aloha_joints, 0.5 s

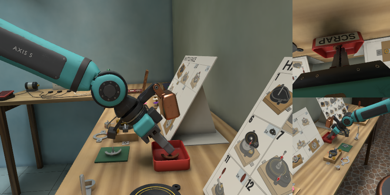R joints -21 0 119 -2 21 2, 705 251 33, 60 22 -77, -35 94 0, 3. Camera 776 -276 284, -23 95 -20, 97 22 -5
[-0.375, -0.001, 2.078, -0.026, 0.371, 0.038, 0.03]

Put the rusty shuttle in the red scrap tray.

[-0.374, 0.005, 2.086, -0.016, 0.360, 0.029, 0.13]
